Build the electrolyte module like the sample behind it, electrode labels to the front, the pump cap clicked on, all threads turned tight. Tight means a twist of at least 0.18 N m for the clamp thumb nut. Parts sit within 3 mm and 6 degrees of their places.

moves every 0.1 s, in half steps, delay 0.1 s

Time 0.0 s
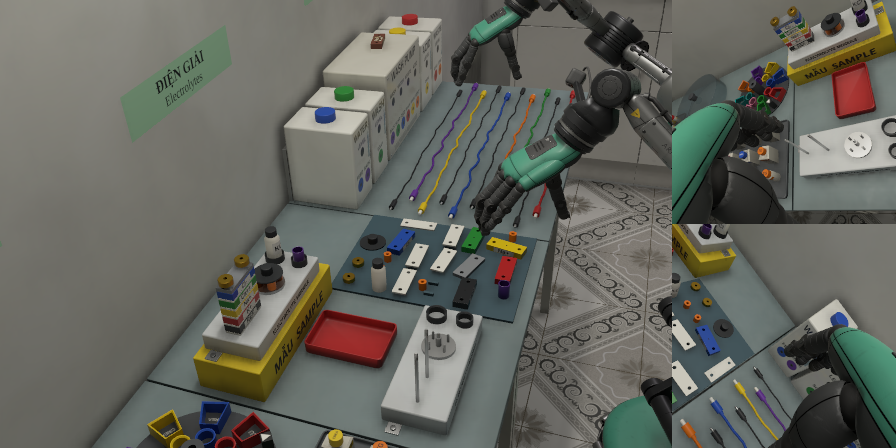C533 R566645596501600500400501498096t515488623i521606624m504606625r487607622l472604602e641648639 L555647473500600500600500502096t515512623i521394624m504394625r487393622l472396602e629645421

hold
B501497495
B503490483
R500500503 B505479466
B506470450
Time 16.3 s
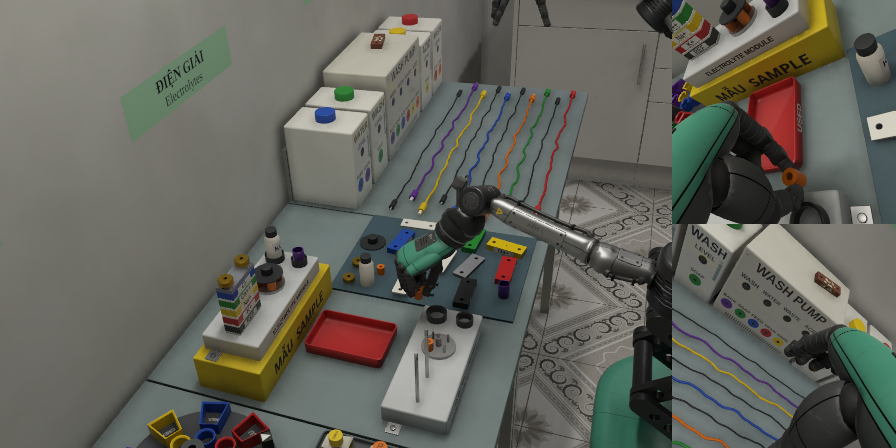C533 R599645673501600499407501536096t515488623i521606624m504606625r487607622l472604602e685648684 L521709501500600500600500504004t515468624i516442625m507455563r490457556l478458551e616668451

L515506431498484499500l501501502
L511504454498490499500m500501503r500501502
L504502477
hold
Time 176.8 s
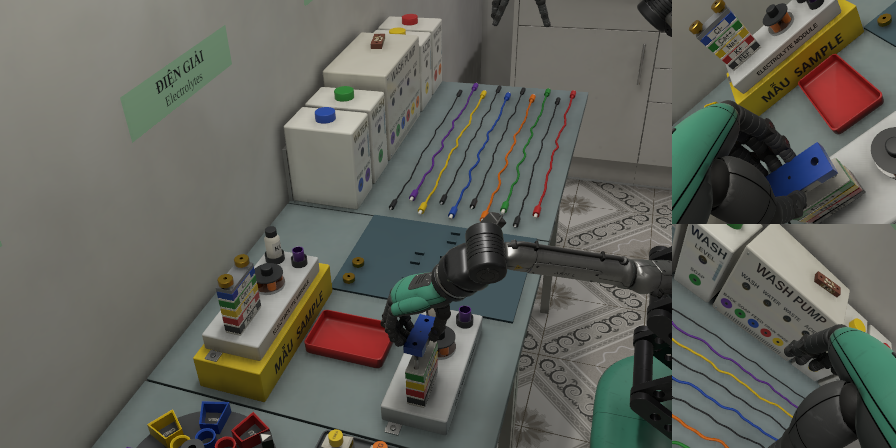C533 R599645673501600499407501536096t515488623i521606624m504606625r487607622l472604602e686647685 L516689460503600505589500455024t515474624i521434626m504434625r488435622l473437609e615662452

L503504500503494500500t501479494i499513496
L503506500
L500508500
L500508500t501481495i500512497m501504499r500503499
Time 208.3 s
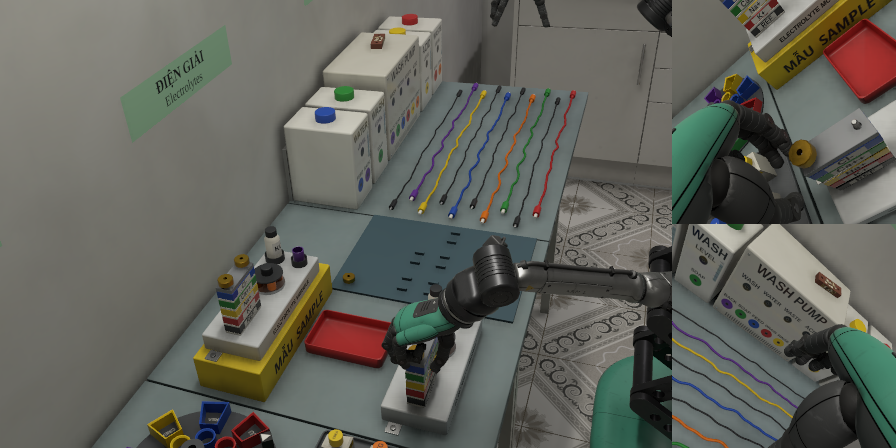C533 R599645672501600499407501536096t515488623i521606624m504606625r487607622l472604602e686647684 L516693451500600499593500463033t513474624i523422626m506430625r490459566l478461559e618664449

L528498553i501510499
L489498543t501501500i500508499m501506499
L445498526i500502500m500509498
L445500500i500499500
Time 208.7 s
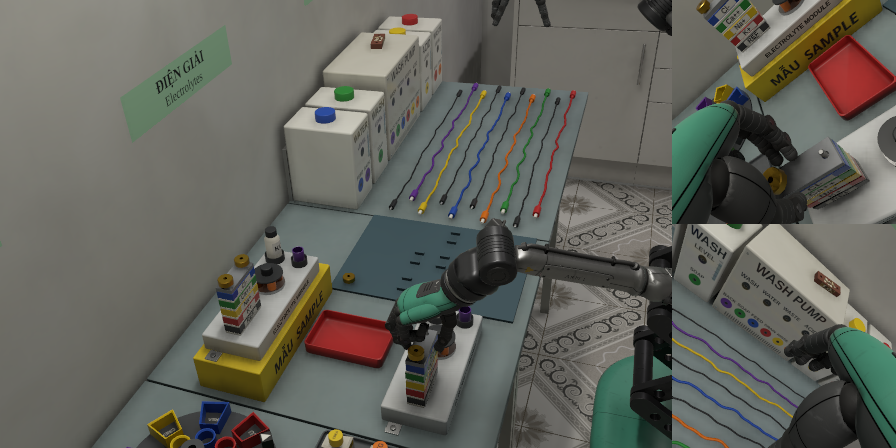C533 R599645673500600499407501536096t515488623i521606624m504606625r487607622l472604602e686647685 L516692459500600499593500463030t515476624i524432625m507429625r490459566l478461559e620664449

L470504474m500501500
L482502460m500499500
L483502456t491497500
L512504450t490494500m500499500
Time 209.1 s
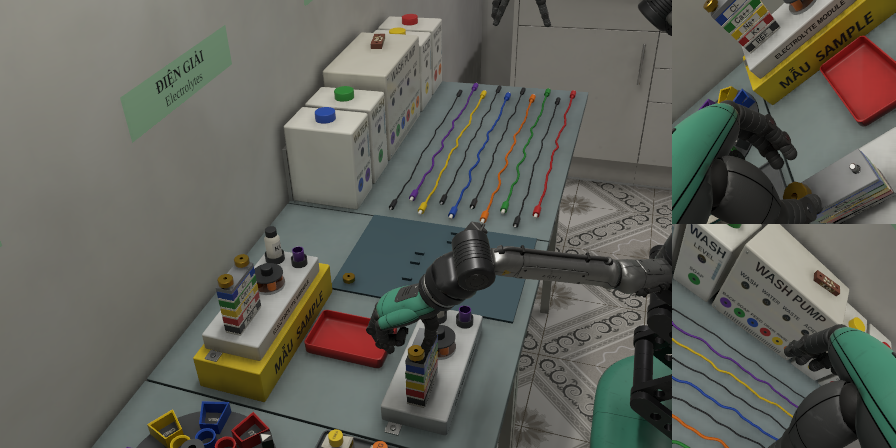C533 R600645674500600499407501536096t515488623i521606624m504606625r487607622l472604602e686647685 L510692455501600500593499463039t526485625i524431625m506431625r490459566l478461559e611663455

L545504449t489488499
L546502466
L525496490t499499499
Lt502501500
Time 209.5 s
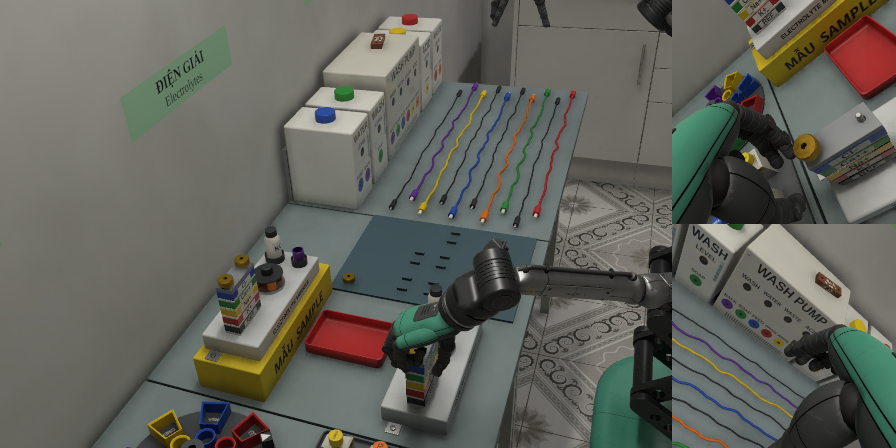C533 R599645672501600499407501536096t515488623i521606624m504606625r487607622l472604602e686647684 L516693446500600500593500463030t513475624i524429625m506430625r490459566l478461559e617664451

hold
L501498508
L503496527i501503500
L509496548
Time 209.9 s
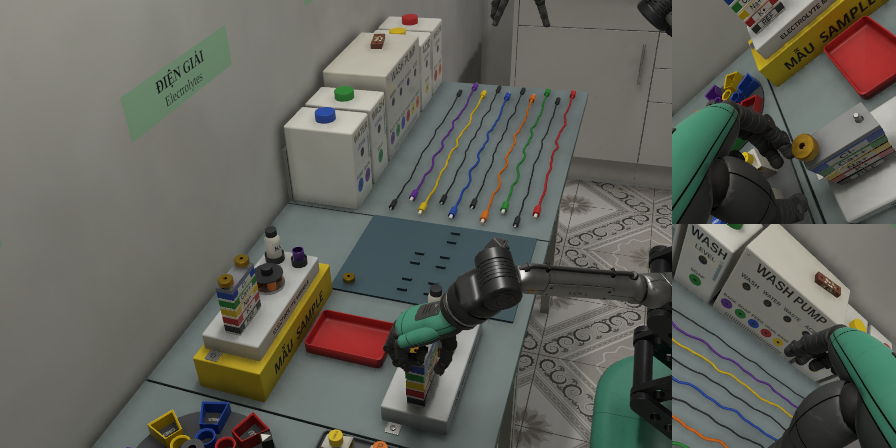C533 R599645673501600499407501536096t515488623i521606624m504606625r487607622l472604602e686647685 L516693447500600499593500464031t515476624i523429625m506430625r490459566l478461559e617664450

L521496561
L528496559i501510499
L490496545i500508499
L445500526i500501500m500508499e442486537
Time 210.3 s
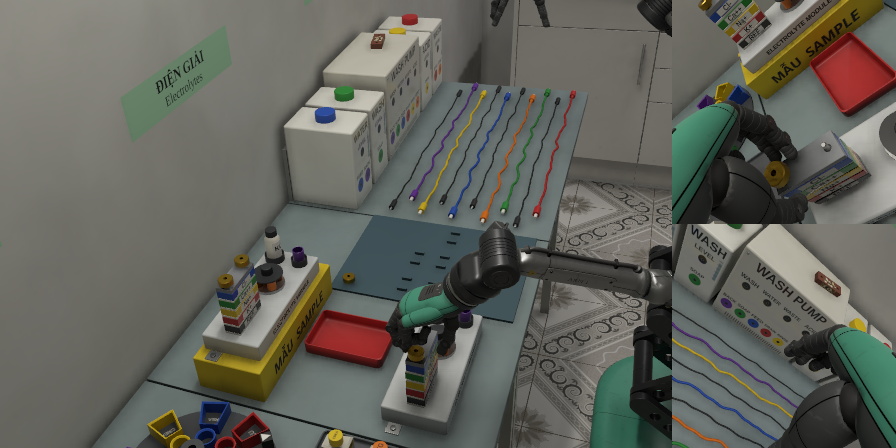C533 R599645673501600499407501536096t515488623i521606624m504606625r487607622l472604602e686647685 L518692458500600499593500463033t515476624i524432626m506425626r490459566l478461559e621665448

L445502500i500498500
L471500472m500501500
L483500459
L483500456t491497500m500499500
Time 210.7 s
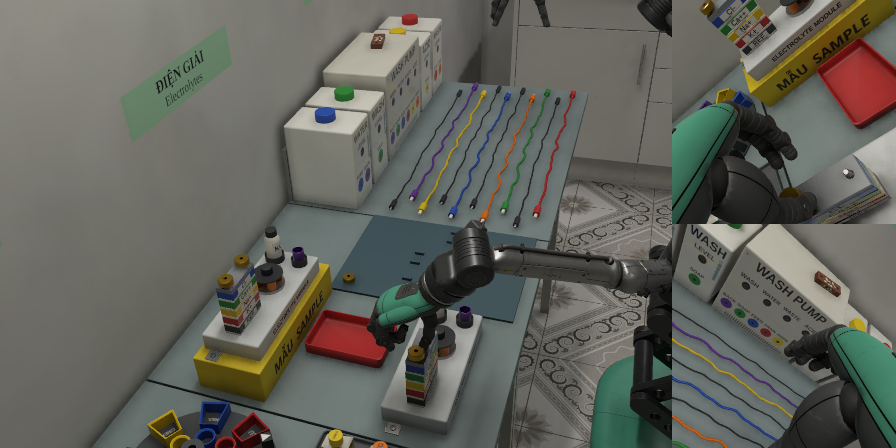C533 R599645673501600499407501536096t515488623i521606624m504606625r487607622l472604602e686647685 L510692457501600500593499463034t525480625i524431625m506431625r490459566l478461559e612663454

L512502450t487492499
L548504454t489486498
L550502488t496493499
L531496532t500499500
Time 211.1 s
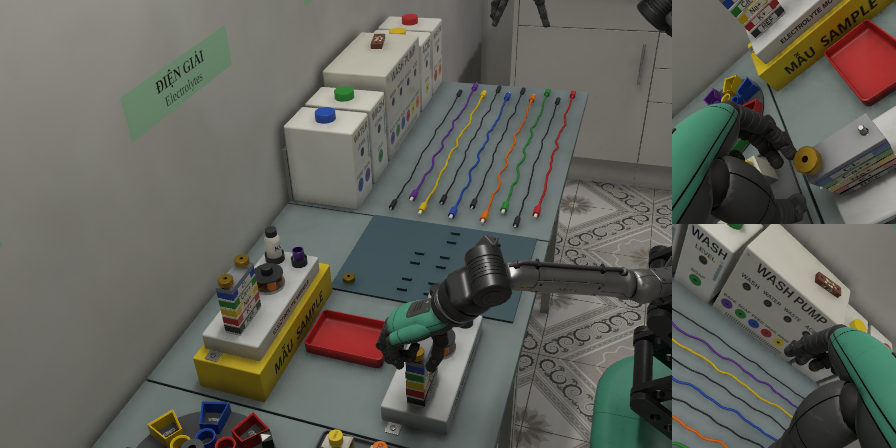C533 R598645672501600499407501536096t515488623i521606624m504606625r487607622l472604602e686647684 L515693448500600499593500463031t513474624i523426626m506430625r490459566l478461559e617664450

L526496555t502502500
L526498555i501509499
L489498543i500508499m501505499
L445500526i500502500m501509498
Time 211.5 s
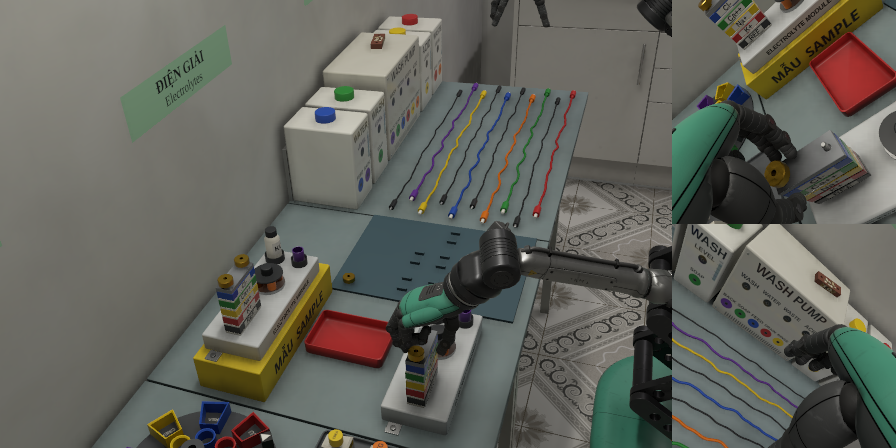C533 R599645673501600499407501536096t515488623i521606624m504606625r487607622l472604602e686647685 L518693457500600499593500463033t514476624i524430625m506425627r490459566l478461559e621664448

L445500500i500499500
L473504474m500501500
L482500460m500499500
L480502456t492495500
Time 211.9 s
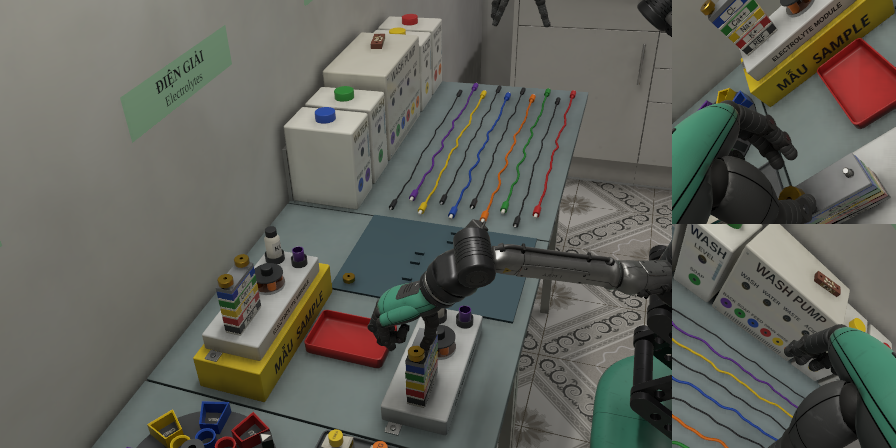C533 R599645673501600499407501536096t515488623i521606624m504606625r487607622l472604602e686647685 L510692457501600500593499463034t524481625i524431625m507431625r490459566l478461559e612663454

L511506451t490492500
L546510453t489488499
L549504487t496494499
L532494530t500499500
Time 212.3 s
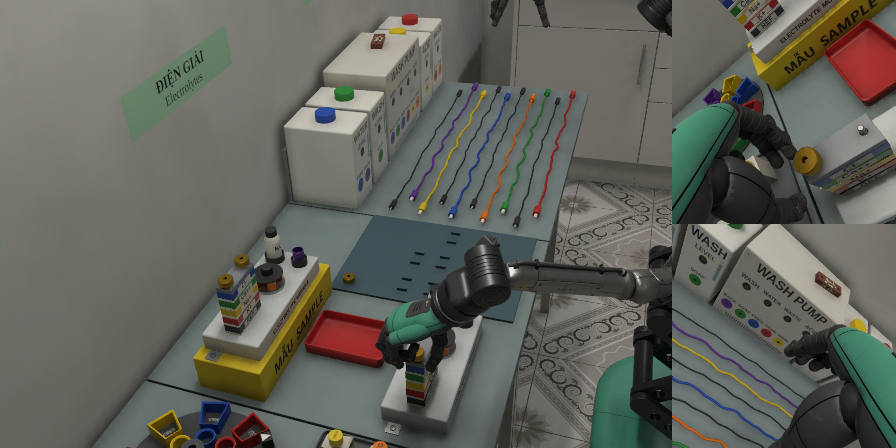C533 R598645673501600499407501536096t515488623i521606624m504606625r487607622l472604602e686647685 L515693448500600499593499463030t513475624i524429626m507430625r490459566l478461559e614664452

L526496555t502502500
L526498555t502502500i500509499
L489498543i499508499
L445498526t501501500i500502500m500509498e444486536
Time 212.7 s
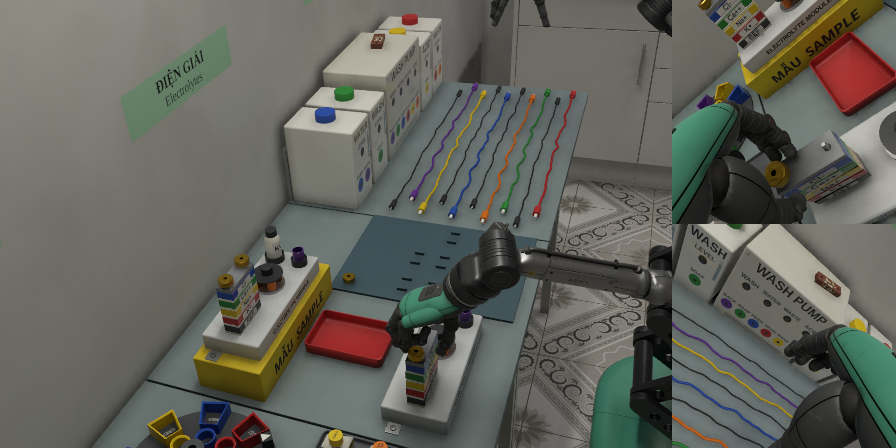C533 R599645673501600499407501536096t515488623i521606624m504606625r487607622l472604602e686647684 L518693457500600499593500463033t514476624i524430625m507425626r490459566l478461559e621665448

L446500501i500499500
L473500474m500501500
L482500460
L481500455t492497500m500499501
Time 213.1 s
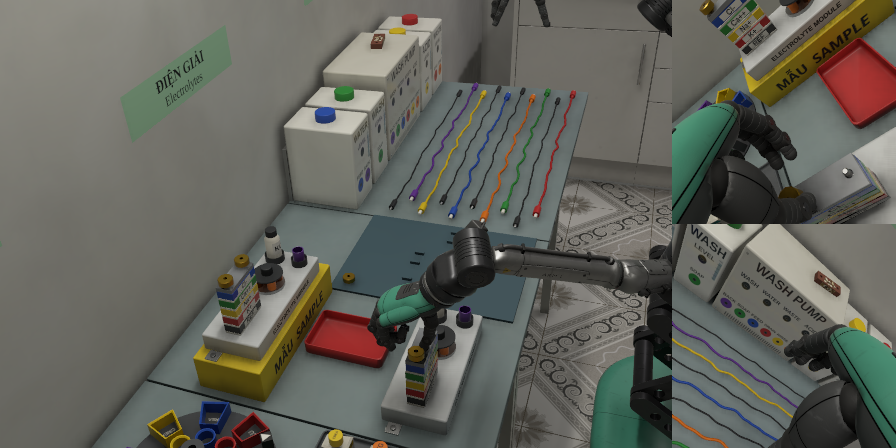C533 R599645673501600499407501536096t515488623i521606624m504606625r487607622l472604602e686647685 L510692457501600500593499463033t525479625i524431625m506431625r490459566l478461559e612663454

L512504447
L549512444t483494499m500499500
L549516477t485497499
L530500526t497499500
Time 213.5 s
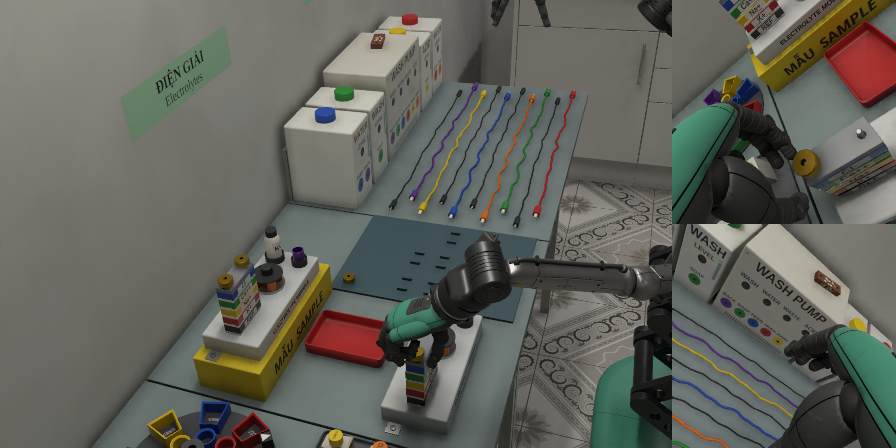C533 R599645673501600499407501536096t515488623i521606624m504606625r487607622l472604602e686647685 L515693448500600500593499463031t514475624i524428626m506430625r490459566l478461559e614663453

L526496552t501501500
L528496559t503502500i501509499
L491496547t502501500i500510499
L448498529i500503499m501509498
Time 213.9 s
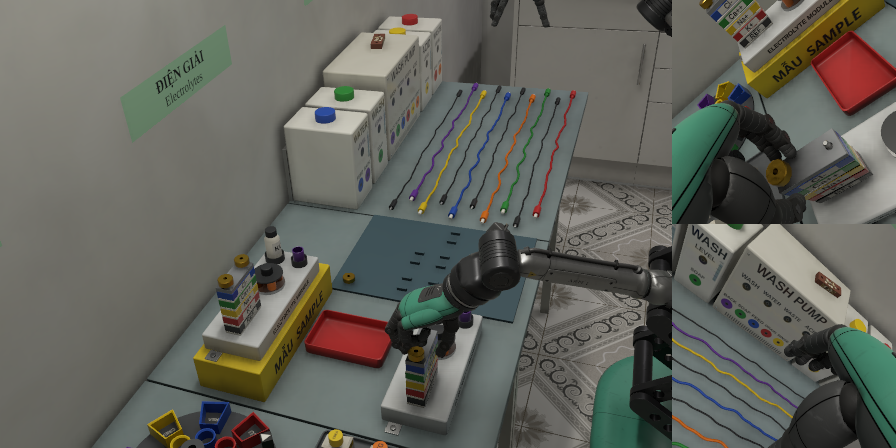C533 R599645673501600499407501536096t515488623i521606624m504606625r487607622l472604602e686647684 L518693457500600499593500463033t514476624i523430625m506424626r490459566l478461559e621664448

L445500500i500499500
L471504472m500501500
L482500460t498498500
L480502459t491496499
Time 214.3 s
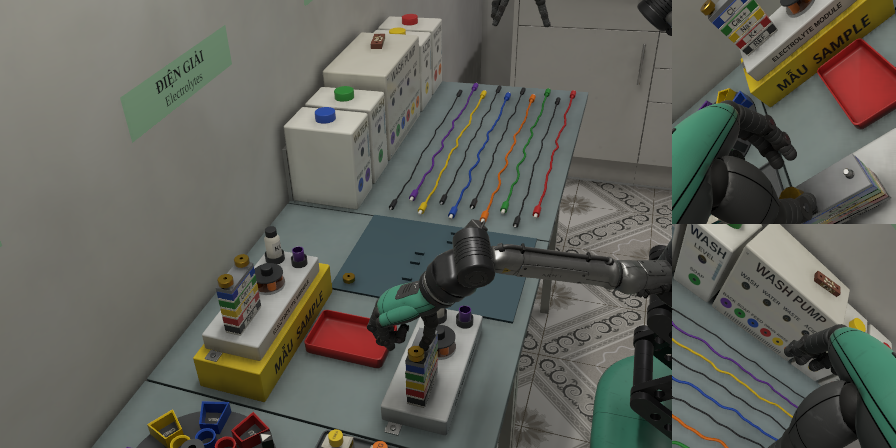C533 R599645673501600499407501536096t515488623i521606624m504606625r487607622l472604602e686647685 L510692457501600500593499463033t525479625i523431625m507431625r490459566l478461559e612663454

L499506465t490496500
L524514473499496502500t486494500
L529514485500478506500t484494500
L521516503502454510500t484499500
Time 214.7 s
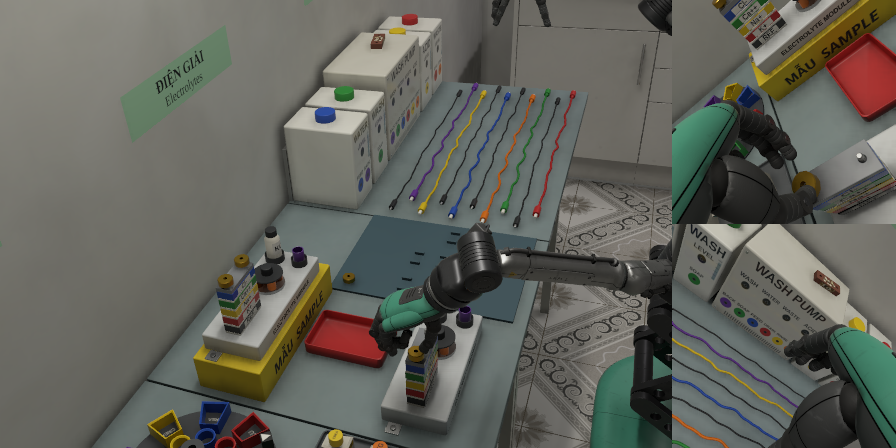C533 R599645673501600499407501536096t515488623i521606624m504606625r487607622l472604602e686647685 L512691453500600500594500466027t522473624i523431625m506431625r490459566l478461559e612663454

L511508512502428510500t487500499
L506498511499410504500t498502500
L502496507499396502500t504503500
L499498502500388500500t507502501
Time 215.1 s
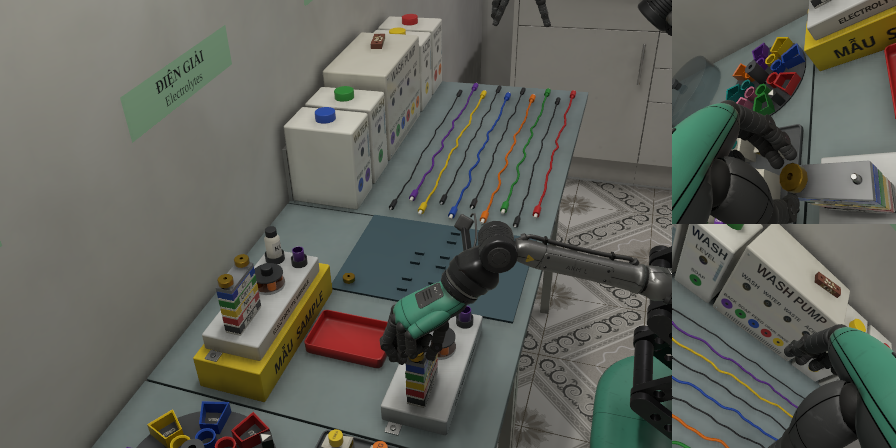C533 R599645673501600499407501536096t515488623i521606624m504606625r487607622l472604602e686647684 L514693454496600499598505518029t509475624i523431625m506431625r490459566l478461559e622665447

L497500500500416503500e463492521
L498498499499460502500
hold
hold
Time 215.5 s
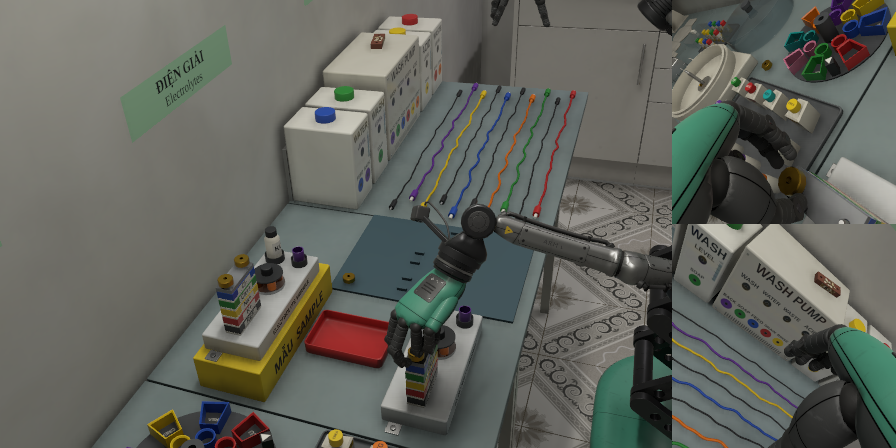C533 R599645673501600499407501536096t515488623i521606624m504606625r487607622l472604602e686646685 L513693454495600496579506561030t515476625i523431625m506431625r490459566l478461559e617664451

hold
Lt500496500i500503500m500503500
Lt500494500i500504500m500505500
Lt500494500i500504500m500505500
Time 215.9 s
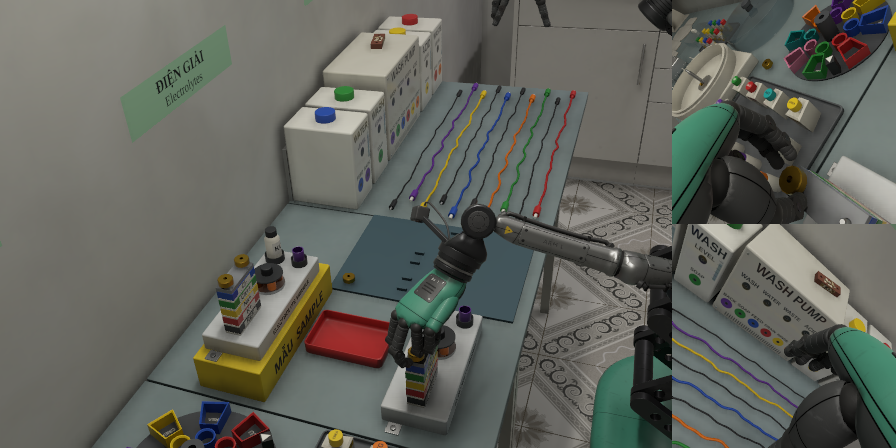C533 R599645673501600499407501536096t515488623i521606624m504606625r487607622l472604602e687647685 L513693454496600496579506561027t515475625i523432625m506432625r490459566l478461559e617664451

L500500500t500500499i500504500m500505500
Lt500500499i500504500m500505500
Li500504500m500505500
Li500505500m500499500
